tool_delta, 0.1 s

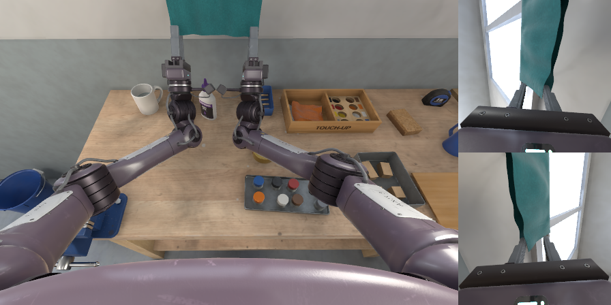R 65 288 576, 0 -77 64, -1 -64 -77, 36. L -141 285 576, 0 -77 64, 0 64 77, 36. Base. Head 0 56. Camera 608, 0 83 55, 100 0 0

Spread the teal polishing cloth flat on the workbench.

R500500500500499501464 L501500500500500500464 B500500500
